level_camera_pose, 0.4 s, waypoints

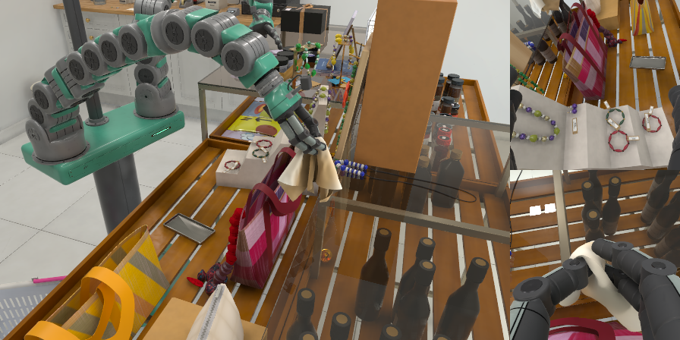R 133 410 763, 63 71 -33, -46 0 -89, 0, tips 0 -4 146, 12 5 148, -12 6 147. L 13 383 1385, -8 45 -89, -90 35 25, 126, tips 0 75 145, 12 -74 147, -12 -74 147. Camera 850, 0 53 85, 100 0 0
R533603441563571467454500411000t500500500i500500500m500500500 L503596596492545411410535525126t500500500i500500500m500500500

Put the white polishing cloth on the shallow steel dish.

R531603443562571467453500412000t500515492i500486493m500488495
